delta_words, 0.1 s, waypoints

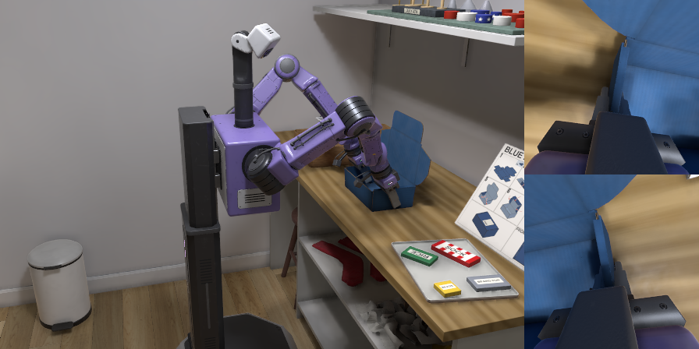R 456 752 1637, 43 90 10, 24 0 -97, 14. L 401 752 1865, 42 90 10, 24 0 -97, 14. Base. Camera 778, 0 37 93, 100 1 0

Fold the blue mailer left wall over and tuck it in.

R right 2 down 3 tipright 1 close 2 L down 21 away 1 tipaway 2 tipright 3 close 2 B500500500
